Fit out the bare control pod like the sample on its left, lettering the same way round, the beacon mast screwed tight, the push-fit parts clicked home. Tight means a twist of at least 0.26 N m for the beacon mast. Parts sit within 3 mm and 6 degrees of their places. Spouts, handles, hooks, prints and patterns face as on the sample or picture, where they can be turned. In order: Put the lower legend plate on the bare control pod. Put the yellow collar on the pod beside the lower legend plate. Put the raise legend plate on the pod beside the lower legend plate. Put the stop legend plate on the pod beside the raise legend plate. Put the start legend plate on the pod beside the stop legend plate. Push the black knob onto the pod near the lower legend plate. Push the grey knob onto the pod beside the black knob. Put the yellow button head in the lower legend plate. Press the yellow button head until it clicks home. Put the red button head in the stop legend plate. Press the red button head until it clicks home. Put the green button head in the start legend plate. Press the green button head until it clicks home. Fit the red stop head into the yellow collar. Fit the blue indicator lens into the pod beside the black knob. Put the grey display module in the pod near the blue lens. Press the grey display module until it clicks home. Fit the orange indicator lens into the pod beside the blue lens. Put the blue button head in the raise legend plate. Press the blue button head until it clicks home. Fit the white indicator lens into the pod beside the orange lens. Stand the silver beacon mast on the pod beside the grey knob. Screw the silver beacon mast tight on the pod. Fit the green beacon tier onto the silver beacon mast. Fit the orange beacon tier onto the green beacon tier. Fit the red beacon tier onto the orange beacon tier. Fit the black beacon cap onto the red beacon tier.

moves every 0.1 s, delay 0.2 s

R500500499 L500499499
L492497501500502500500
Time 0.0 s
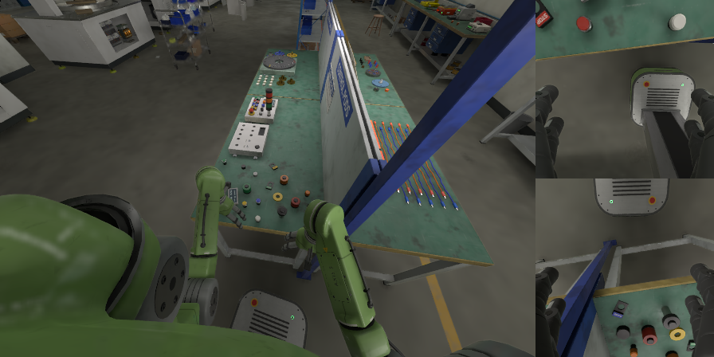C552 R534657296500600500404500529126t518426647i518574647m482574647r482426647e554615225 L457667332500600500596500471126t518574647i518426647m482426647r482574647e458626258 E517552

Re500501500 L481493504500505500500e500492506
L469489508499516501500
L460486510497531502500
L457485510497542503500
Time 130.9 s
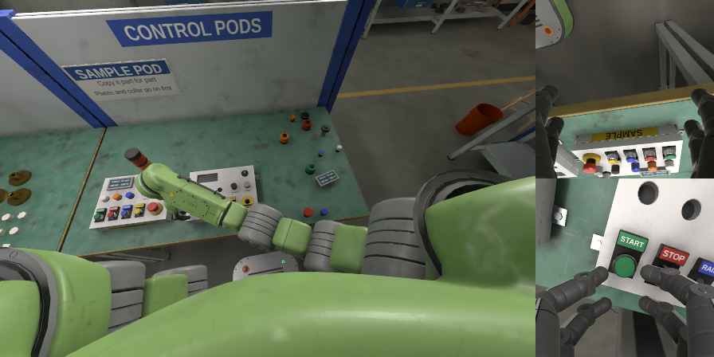C562 R427667305501600500588500547031t518477646i518523646m482522647r482478646e499611277 L355659239503595532400500510126t518574647i518426647m482426647r482574647e426623233 E490562

R501499499
hold
hold
R501500500t501503500i500497500m500495500r500504500
R501501500500500501500t501504500i500496500
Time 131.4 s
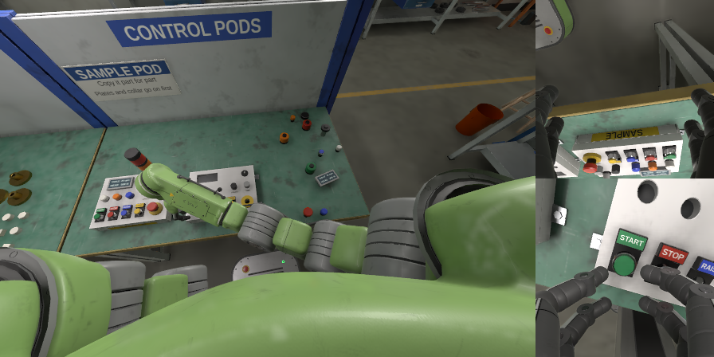C562 R427667305501600500588500547031t518477646i518523646m482523647r482478646e498611277 L355659239503595532400500510126t518574647i518426647m482426647r482574647e426623233 E490562

Rm500495500r500504501
Rt500504501i500496501m500495500r500504501
Rt500504501i500496501m500495500r500505500
Rt500505500i500496500m500495500r500506499
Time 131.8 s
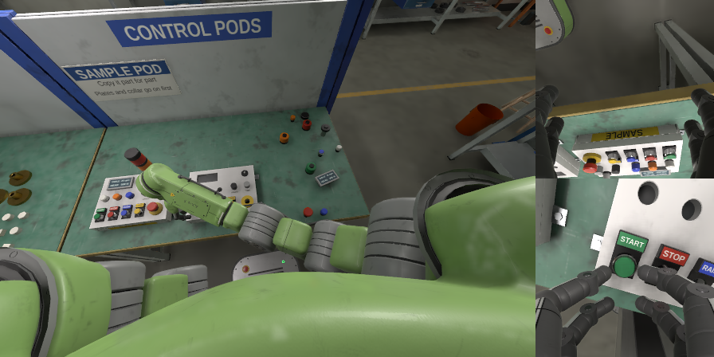C562 R427667306500600500588500547024t519480646i518520646m482518647r482481647e499611277 L355659239503595532400500510126t518574647i518426647m482426647r482574647e426623233 E490562

Rt500506500i500494500m500495500r500506500
R502501499t500506500i500494500m500495500r500506500
R502506499t500505500i500495500m500494500r500505500
R502512499t500506500i500494500m500494500r500506500
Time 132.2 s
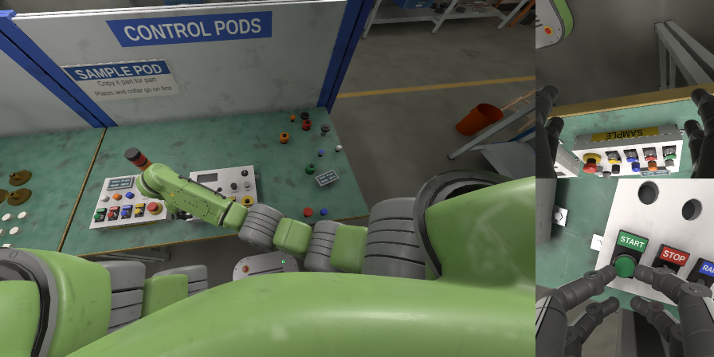C562 R427667306500600500588500547013t519486647i518516647m482512647r482487647e499611277 L355659239503595532400500510126t518574647i518426647m482426647r482574647e426623233 E490562

R503515499500500499500t500505500i500499500m500495500r500506500
R505519498t500502499i500498499m500498499r500502499
R506523499499500497500t500513493i500480491m500482490r500518490
R506525500t500524485i500463478m500466476r500533476
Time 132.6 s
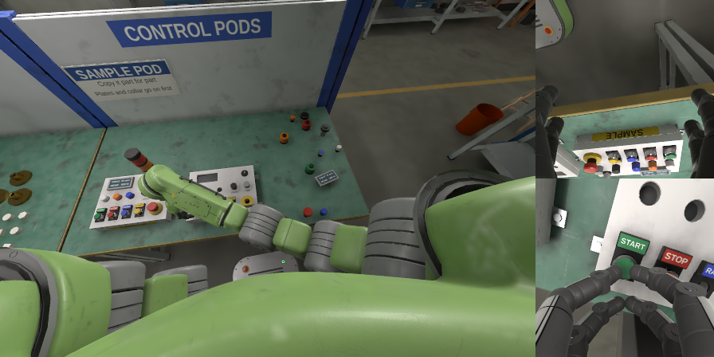C562 R426669306499600501588501547006t519491647i518513647m482507647r482493647e498612277 L355659239503595532400500510126t518574647i518426647m482426647r482574647e425623234 E490562

R506522501t500532478i500453466m500458464r500542465
Rt500532479i500453467m500459466r500541467
hold
hold
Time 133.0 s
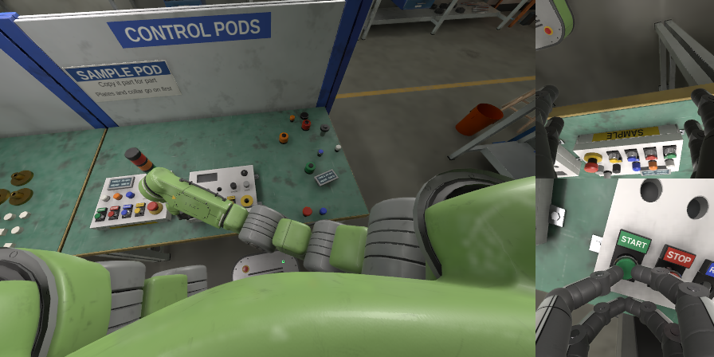C562 R426670307499600502588500547006t519492646i518514646m482504645r482495645e497613278 L354659239503594533400500510126t518574647i518426647m482426647r482574647e424623235 E490562

R504510502497499498500t500531480m500460468r500540468
R504499502497499499500t500521487i500464479m500472480r500528480
R509490505t500500497i500490495m500499496r500501496
R518482509499501500500t500484500i500511500m500520501r500481501
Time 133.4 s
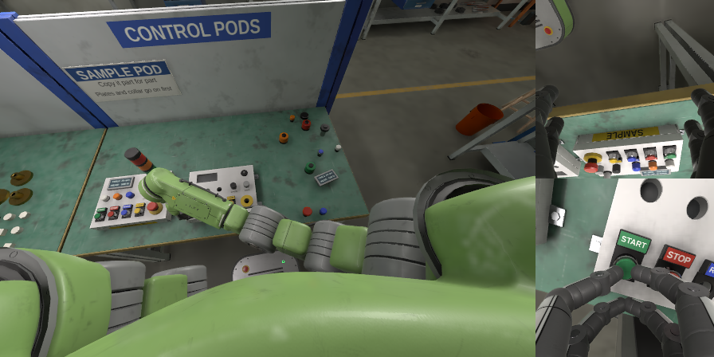C562 R426670306499600502588500547006t519492646i518514646m482504645r482495645e498613277 L354659239503594533400500510126t518574647i518426647m482426647r482574647e424623234 E490562

R535480516500503500500t500480502i500522504m500522502r500479502
R551485521500506500500
R558492525500511500500t500494501i500509501r500491501
R560497527499516499500
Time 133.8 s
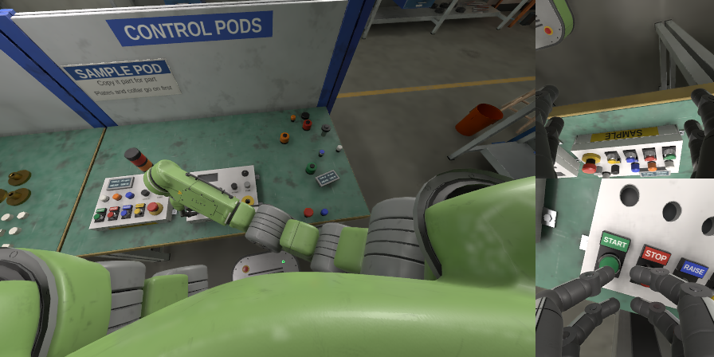C562 R435665309499600500589500546023t519479646i518518646m482518645r482482645e505613276 L356659239503595532400500510126t518574647i518426647m482426647r482574647e426622233 E490562

R560500527499519499500
R560501526500520499500
R561502526500521499500
R562501525500521499500
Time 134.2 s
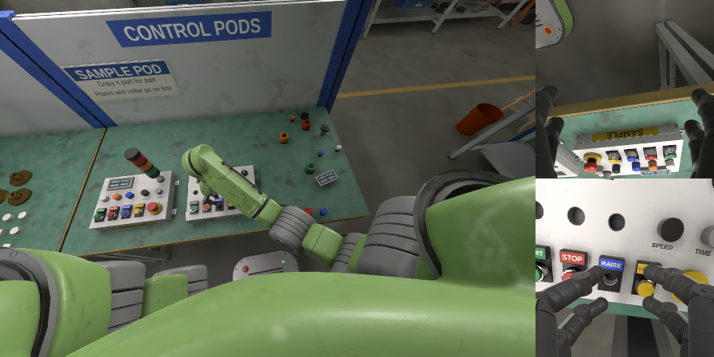C562 R457663320498600500596502528038t519473647i518527647m482527646r482474646e520617277 L355659239503595532400500510126t518574647i518426647m482426647r482574647e425622233 E490562

R563501524500521499500
R563501523500521498500
R563501521500521498500
R564501520500521499500
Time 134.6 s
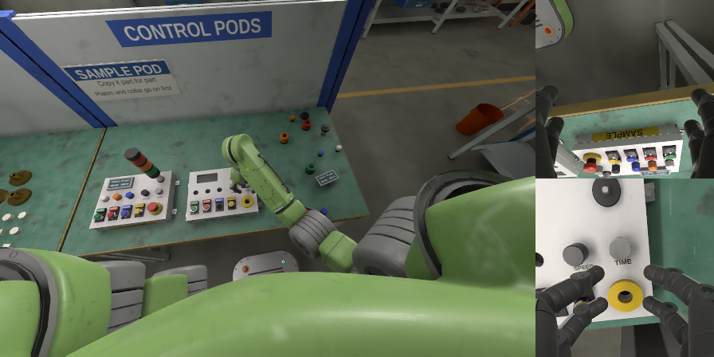C562 R482663331498600500600502499038t519473647i518527647m482527646r482474646e533620274 L355659239503595532400500510126t518574647i518426647m482426647r482574647e425623233 E490562

R565501517500521499500
R566501514500521499500
R566501511501520499500
R567501508501520499500
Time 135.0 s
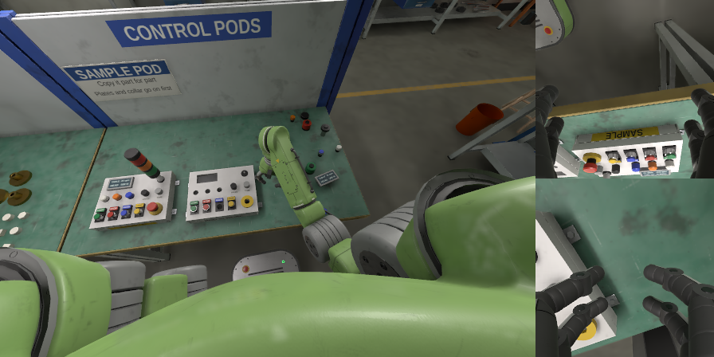C562 R508664339499600499595501469038t519473647i518527647m482527646r482474646e541620272 L355659239503595532400500510126t518574647i518426647m482426647r482574647e425623233 E490562

R567501503500521499500
R567502499500521499500
R567501496500521499500
R567502492500521498500
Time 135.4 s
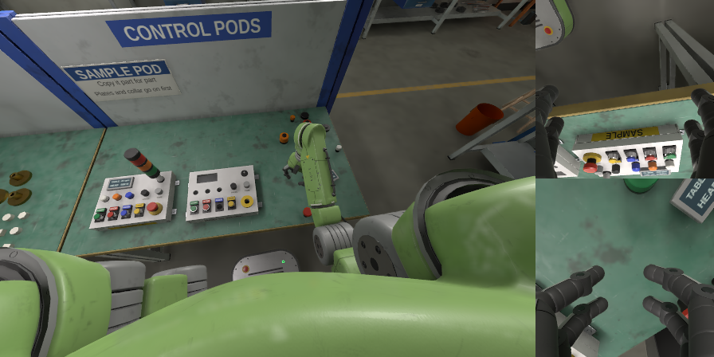C562 R535664342498600500582501443038t519473647i518527647m482527646r482474646e546621269 L355659239503595532400500510126t518574647i518426647m482426647r482574647e425623233 E490562

R567501490500521498500
R566502488500519499500
R565501486500515499500
R561502485499511499500
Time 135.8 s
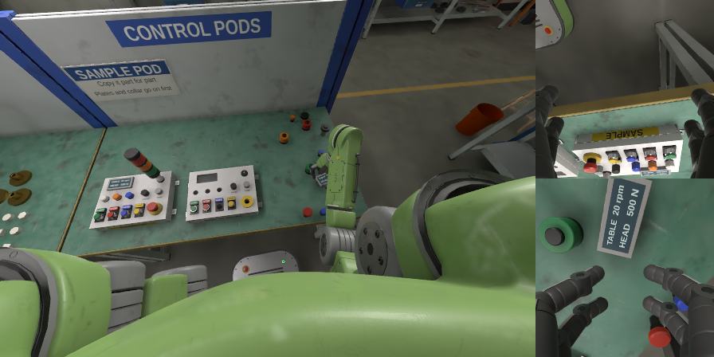C562 R562665340499600500562501421038t519473647i518527647m482527646r482474646e550621266 L355659239503595532400500510126t518574647i518426647m482426647r482574647e425623233 E490562

R548501488499507499500
R534500491
R519500495
hold
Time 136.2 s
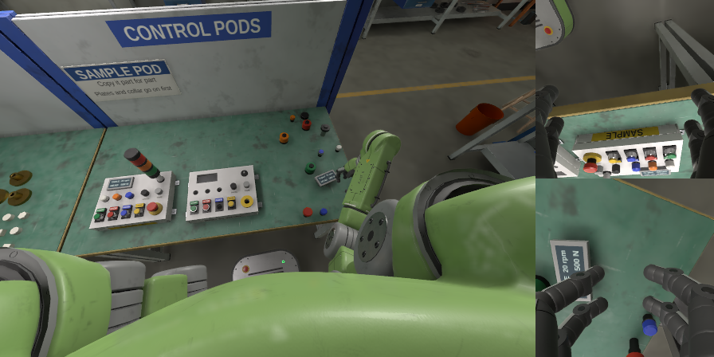C562 R585665335499600500548501412038t519473647i518527647m482527646r482474646e553621268 L355659239503595532400500510126t518574647i518426647m482426647r482574647e425623233 E490562

hold
hold
hold
hold
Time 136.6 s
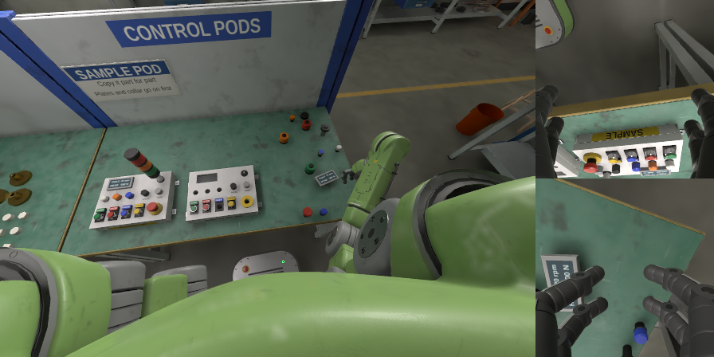C562 R590665334499600500547500412038t519473647i518527647m482527646r482474646e554620268 L355659239503595532400500510126t518574647i518426647m482426647r482574647e425623233 E490562

R500501500
hold
hold
hold
B499502500
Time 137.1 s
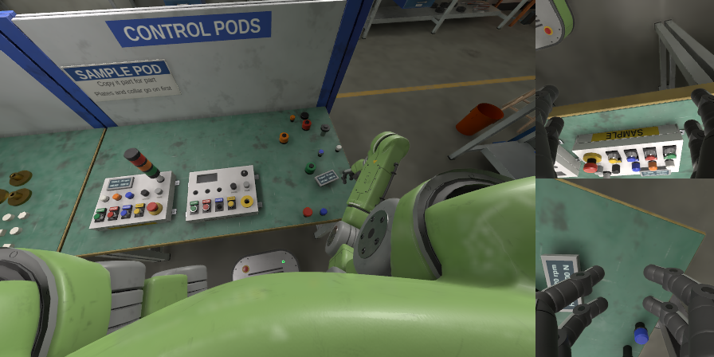C562 R590666334500600500547500412038t519473647i518527647m482527646r482474646e554621268 L355659239503595532400500510126t518574647i518426647m482426647r482574647e425623233 E490562

B496511500
B492524501
B487538501
R494495496501500499500 B483548501
B481555501
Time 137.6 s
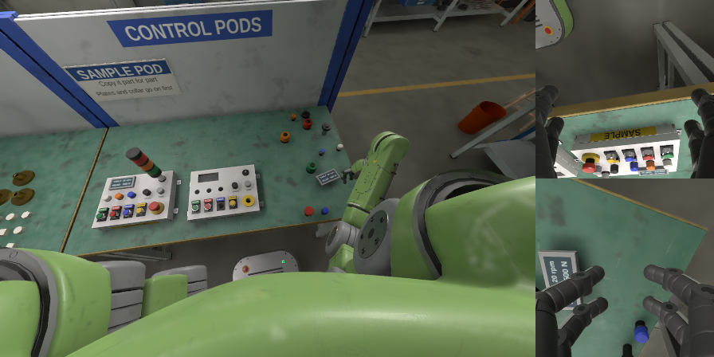C562 R588667333499600499547500412038t519473647i518527647m482527646r482474646e552620267 L354658238502595532400499510126t518574647i518426647m482426647r482574647e422623232 E490562

B480558502
B480557502
R503502501 B481553502
R504502501 B483547501
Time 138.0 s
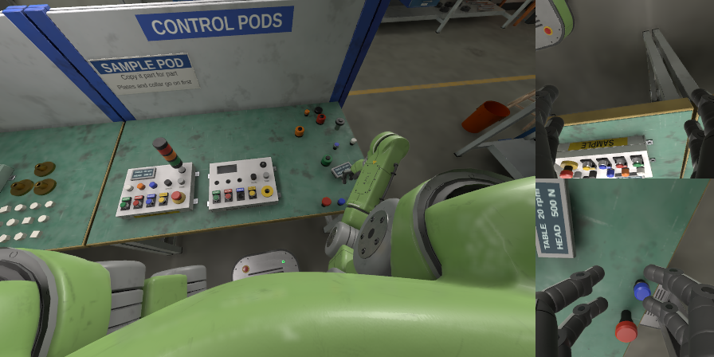C562 R590665334500600500547500412038t519473647i518527647m482527646r482474646e555621268 L355659239503595532400500510126t518574647i518426647m482426647r482574647e425623233 E490562

B487538501
B491526501
B495513501
hold
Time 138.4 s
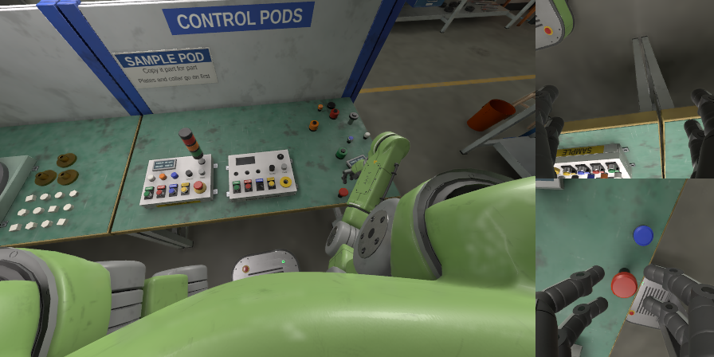C562 R590665334500600500547500412038t519473647i518527647m482527646r482474646e555621269 L355659239503595532400500510126t518574647i518426647m482426647r482574647e426623234 E490562

hold
hold
hold
hold
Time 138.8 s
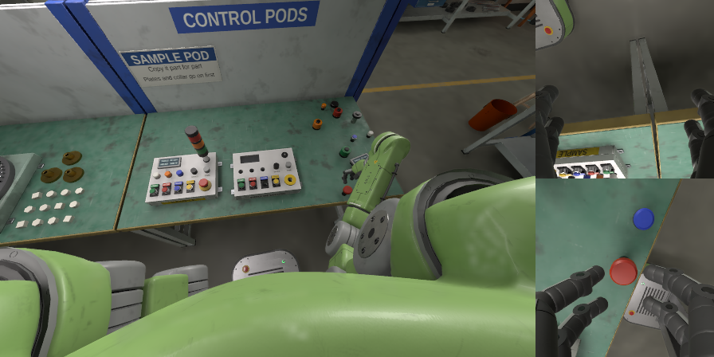C562 R590666334500600500547500412038t519473647i518527647m482527646r482474646e555621269 L355659239503595532400500510126t518574647i518426647m482426647r482574647e426623234 E490562

hold
hold
hold
hold
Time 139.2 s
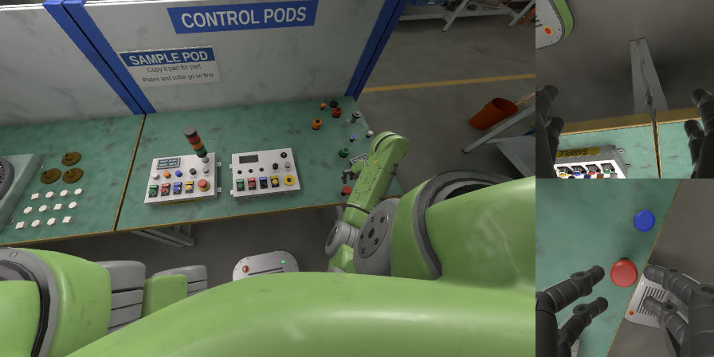C562 R590665334500600500547500412038t519473647i518527647m482527646r482474646e554621268 L355659239503595532400500510126t518574647i518426647m482426647r482574647e425623233 E490562

R501513500
R500525500
R499530499500501500500
R499526499
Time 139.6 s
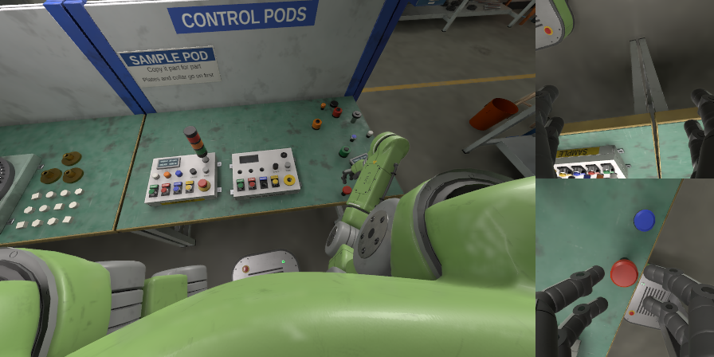C562 R590667334500600500547500412038t519473647i518527647m482527646r482474646e554621268 L355659239503595532400500510126t518574647i518426647m482426647r482574647e424623233 E490562

R499516499
R500506499
hold
hold
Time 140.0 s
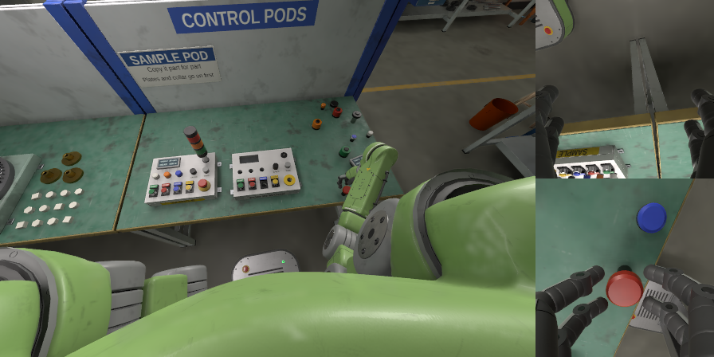C562 R589678334500600500547500412038t519473647i518527647m482527646r482474646e553626267 L355659239503595532400500510126t518574647i518426647m482426647r482574647e425623233 E490562

hold
hold
hold
R500500499
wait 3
Rt500506500i500494500m500495500r500505500
Rt500511500i500489500m500489500r500511500
Rt500511500i500489500m500488500r500511500
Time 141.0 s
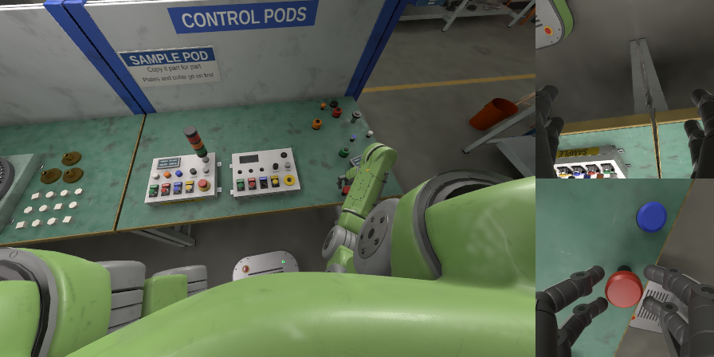C562 R589678334500600500547500411038t519473647i518527647m482527646r482474646e553626267 L355659239503595532400500510126t518574647i518426647m482426647r482574647e425623233 E490562

Rt500508497i500487496m500488496r500512496
Rt500519491i500472487m500473487r500527487
Rt500527485i500462477m500462477r500538477
R497493501m500464479
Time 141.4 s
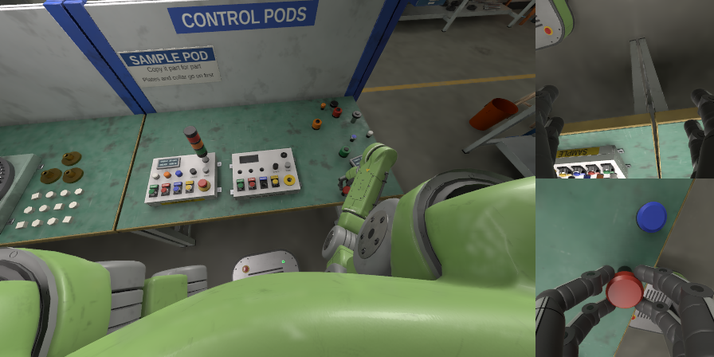C562 R589678334500600500547500411017t519483646i518516646m482517646r482483646e553626266 L355659239503595532400500510126t518574647i518426647m482426647r482574647e425623233 E490562

R491482503
R477476509500501500500r500535479
R457477516500503500500t498522488i500466480m500466480r500535480
R442481519500505500500i500467480r500534480
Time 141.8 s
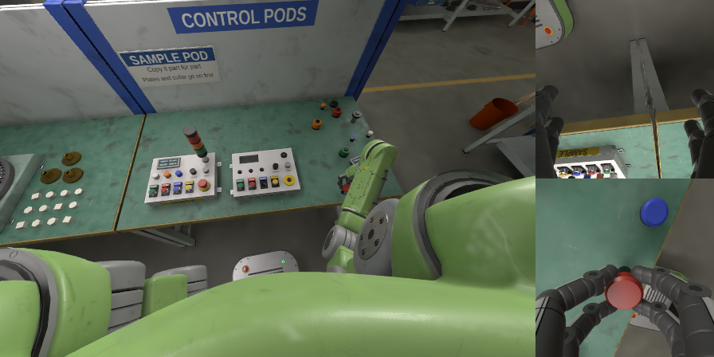C562 R586673335500600500546500411011t520487644i518514645m482514645r482485645e553625267 L355659239503595532400500510126t518574647i518426647m482426647r482574647e425623233 E490562

R435484517500506501500t498522489m500467481
R433484513500506501500
R432485510500507501500
R433485507500507501500e490493508
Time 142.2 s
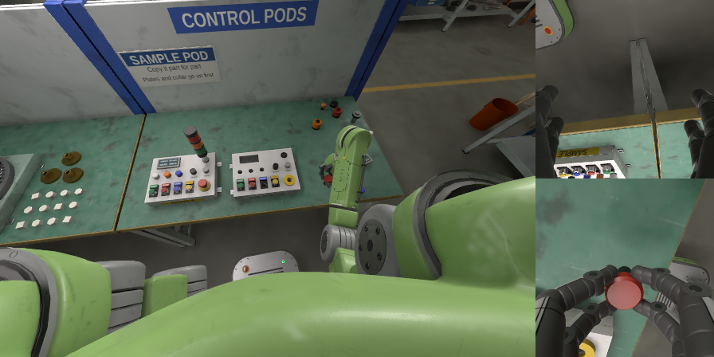C562 R562665342500600500540500408011t520486644i518514645m482515645r482485645e550623268 L355659239503595532400500510126t518574647i518426647m482426647r482574647e425623233 E490562

R433486505500506501500
R442491502500504501500i500468481r500533481
R457500501
R475504500
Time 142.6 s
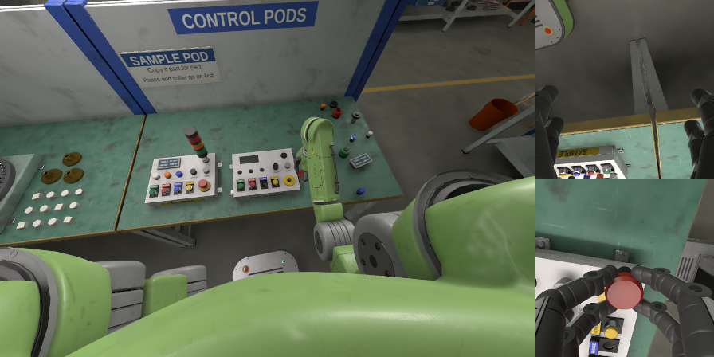C562 R534660344501600500532500405011t520486645i518514645m482515645r482485645e546621271 L355660239503595532400500510126t518574647i518426647m482426647r482574647e425623233 E490562

Rt499521489i500468482m500468482
R499501500
R502500500500501501500
hold
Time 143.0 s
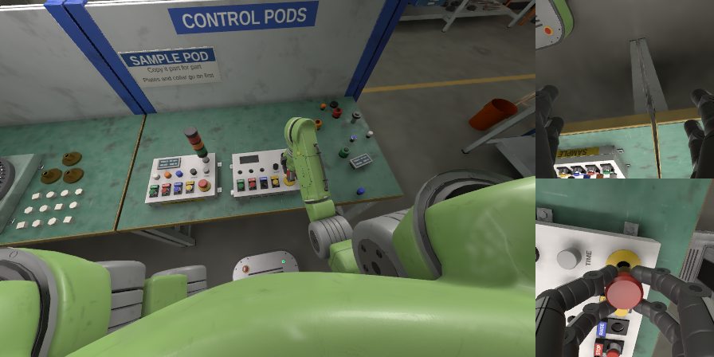C562 R525661344501600500531500405011t520486645i518514645m482514645r482485645e544622273 L355660239503595532400500510126t518574647i518426647m482426647r482574647e425623233 E490562

R501499499500500501500
hold
hold
R501505500
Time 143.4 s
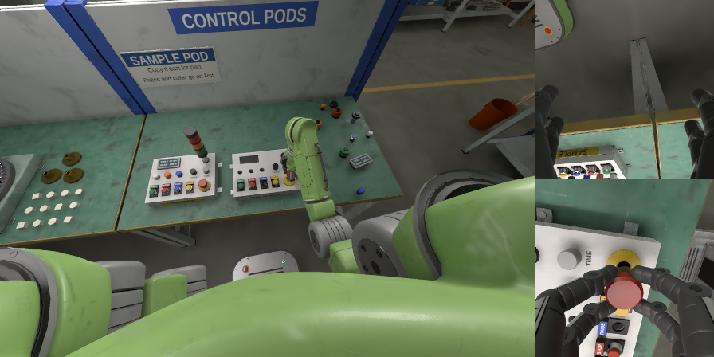C562 R525661344499600500530500405011t520486644i518514645m482514645r482485645e544622274 L355660239503595532400500510126t518574647i518426647m482426647r482574647e425623233 E490562

R501510500
R501511499500500499500
R501508499
R501507500
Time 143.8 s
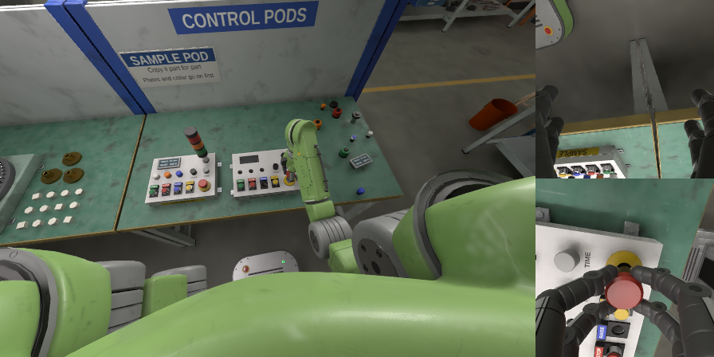C562 R525664345500600500531500405011t520486644i518514645m482514645r482485645e544623273 L355660239503595532400500510126t518574647i518426647m482426647r482574647e425623233 E490562

R501507500
R501506499
R502506499
hold
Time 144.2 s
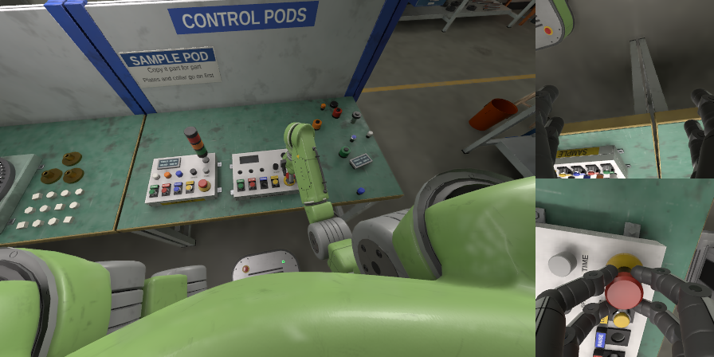C562 R525667345500600500531500405011t520486644i518514645m482514645r482485645e544625273 L355660239503595532400500510126t518574647i518426647m482426647r482574647e425623233 E490562

hold
hold
R501509499
R501516498
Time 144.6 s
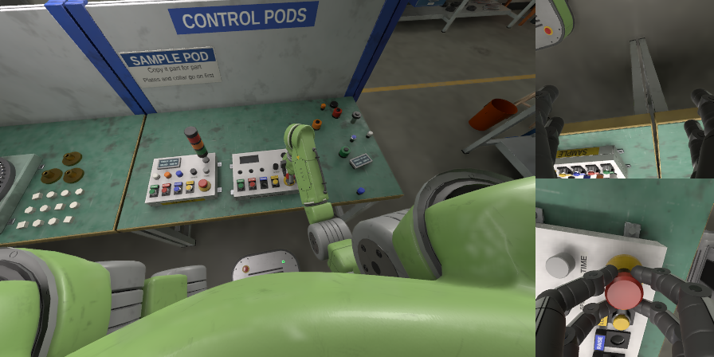C562 R525668345500600500531500405011t520486644i518514645m482514645r482485645e544626273 L355660239503595532400500510126t518574647i518426647m482426647r482574647e425623233 E490562

R502518497499500500500
R503520496498500500500
R503519497498500500500t498522489i500467481m500467481r500534481
R503519496
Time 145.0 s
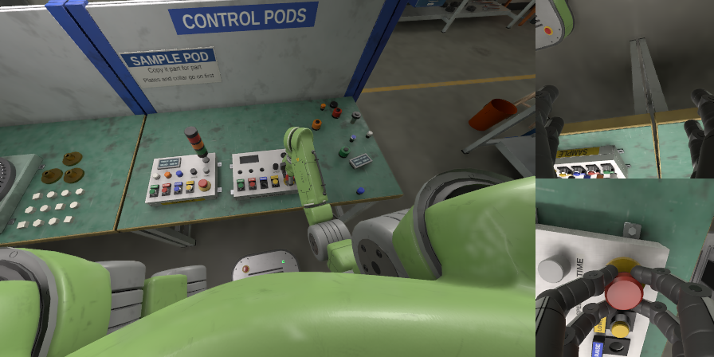C562 R525671345500600500531500405011t520487644i518514645m482514644r482485644e544627273 L355660239503595532400500510126t518574647i518426647m482426647r482574647e425623234 E490562

R503520496497500499500t498523488i500466480m500466480r500535480
hold
Rt498524487i500465479m500465480r500536479
hold
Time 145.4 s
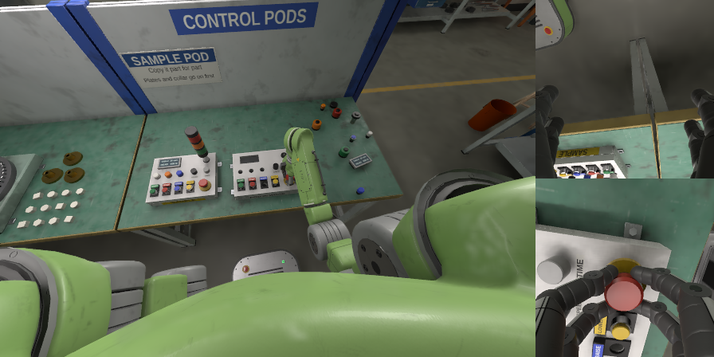C562 R526672346500600500530500405011t520487644i518513644m482514644r482485644e544628274 L355660239503594533400500510126t518574647i518426647m482426647r482574647e425623235 E490562

R503518496m500465479r500536479
R502510497498500500500t499516492i500474487m500474487r500527487
R501503499499500500500t499500499i500495498m500494498r500507498
R501502499500500500500t499489502i500510502m500510502r500492502
R501501499t499488502i500512502m500512502r500489502
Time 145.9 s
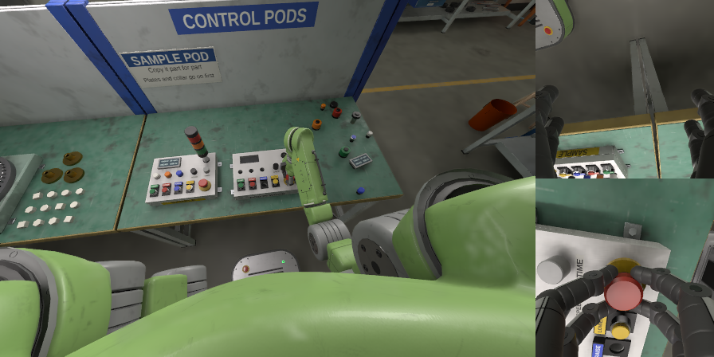C562 R526671345500600500530500405011t520486644i518514644m482514644r482484644e544627273 L355660239503595533400500510126t518574647i518426647m482426647r482574647e425623234 E490562

Rt499488502i500513502m500512502r500489502e500491499
R501496500t499495501i500507501m500506501
R502486499t499500500i500502500r500498500
R505475499i500499500m500499500r500501500
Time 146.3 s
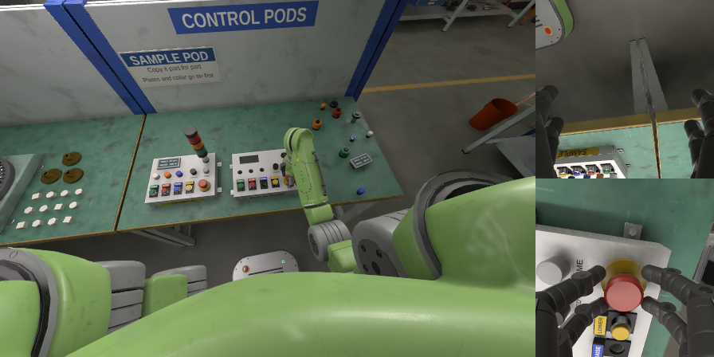C562 R525671344500600500530500405037t519473646i518526646m482526646r482474646e544627272 L355660239503595532400500510126t518574647i518426647m482426647r482574647e425623233 E490562

R519466498t500501500
R534466496500501500500
R550482495499503500500
R560500493499504500500
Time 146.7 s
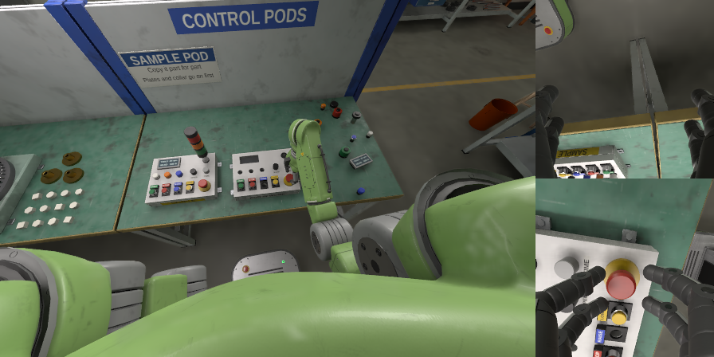C562 R530660344500600501530501405036t518474646i518526646m482526646r482474646e545622272 L355660239503595532400500510126t518574647i518426647m482426647r482574647e425623233 E490562

R565511492500505500500
R565514490500505500500
R564515489500505499500
R564515488500505499500
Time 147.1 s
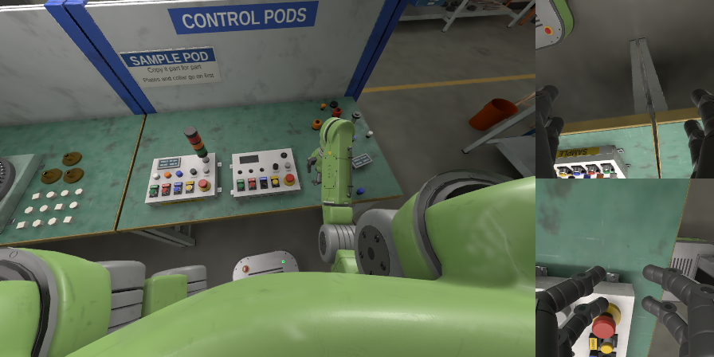C562 R554660342499600500525500403036t518474646i518526646m482526646r482474646e548619269 L355660239503595532400500510126t518574647i518426647m482426647r482574647e425623233 E490562

R564514489500505499500
R564513490500504499500
R563514491500504499500
R559515493500504499500
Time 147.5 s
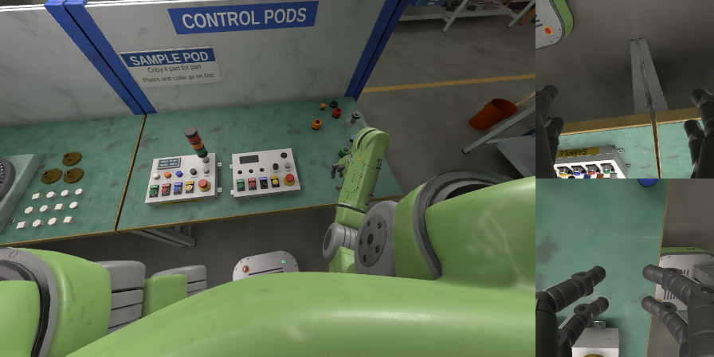C562 R580666338499600500518500402036t518474646i518526646m482526646r482474646e552621268 L355660239503595532400500510126t518574647i518426647m482426647r482574647e425623233 E490562

R545516495
R529516496
R513511498
R504504499
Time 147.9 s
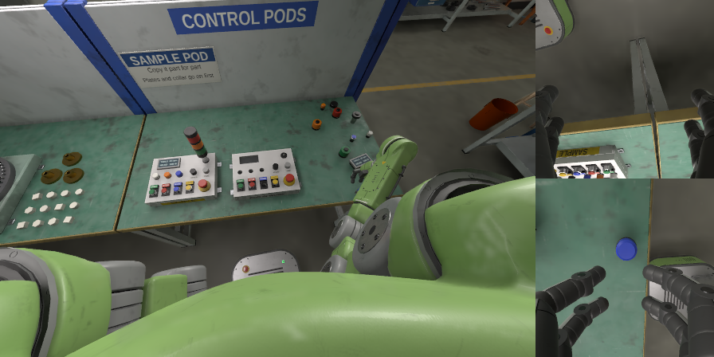C562 R601672335499600500514500401036t518474646i518526646m482526646r482474646e558622272 L355660239503595532400500510126t518574647i518426647m482426647r482574647e424623233 E490562

hold
hold
R500508500
R500516500
